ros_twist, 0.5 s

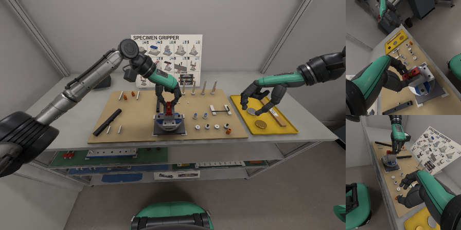R 405 -284 184, -24 24 -94, 71 70 0, 25, tips 15 26 124, 24 67 125, 6 67 126, -10 40 66, -21 39 60. L 495 -8 142, -2 -5 -100, 0 100 -5, 19, tips 15 -30 124, 24 -63 126, 6 -64 125, -10 -43 56, -22 -42 51. Base. Head -3 40. Camera 147 -5 455, 67 -4 -75, -5 -100 1

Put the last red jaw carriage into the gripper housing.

right_twist: {linear: {x: 0.000, y: 0.000, z: 0.000}, angular: {x: 0.00, y: 0.00, z: 0.00}}
right_gripper: {position: 0.025}
right_thumb: {thumb_x: 0.000, thumb_y: 0.000, thumb_z: 0.000}
right_index: {index_x: 0.000, index_y: 0.000, index_z: 0.000}
right_middle: {middle_x: 0.000, middle_y: 0.000, middle_z: 0.000}
right_ring: {ring_x: 0.000, ring_y: 0.000, ring_z: 0.000}
right_little: {little_x: 0.000, little_y: 0.000, little_z: 0.000}
left_twist: {linear: {x: 0.000, y: 0.000, z: 0.000}, angular: {x: 0.00, y: 0.00, z: 0.00}}
left_gripper: {position: 0.028}
left_thumb: {thumb_x: 0.000, thumb_y: 0.008, thumb_z: 0.000}
left_index: {index_x: 0.000, index_y: -0.006, index_z: 0.000}
left_middle: {middle_x: 0.000, middle_y: -0.004, middle_z: -0.001}
left_ring: {ring_x: 0.000, ring_y: 0.001, ring_z: 0.002}
left_little: {little_x: 0.000, little_y: 0.000, little_z: 0.000}
cmd_vel: {linear: {x: 0.000, y: 0.000}, angular: {z: 0.000}}
head: {pan: 0.00, tilt: 0.00}
